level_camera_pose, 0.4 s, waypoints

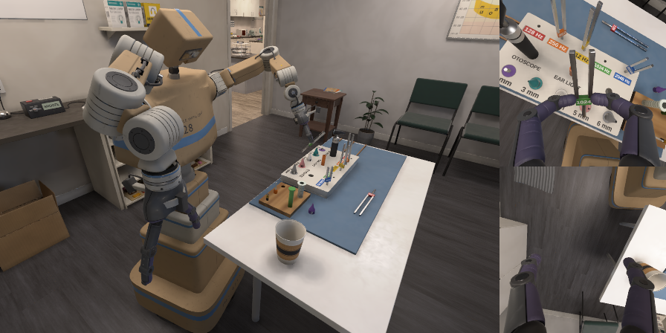R -138 383 363, 0 100 0, 41 0 91, 126, tips 0 -74 146, 0 74 147. L 291 472 1078, 45 86 -23, -17 -17 -97, 19, tips 0 19 131, 0 -17 131. Base. Camera 634, 1 49 87, 100 -2 0
R465596341500600500541500591126t500500500i500500500 L573618520545586477483483403019t500500500i500500500 B500500500

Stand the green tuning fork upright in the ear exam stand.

L587624500582549469468494406004t500481488i500527481
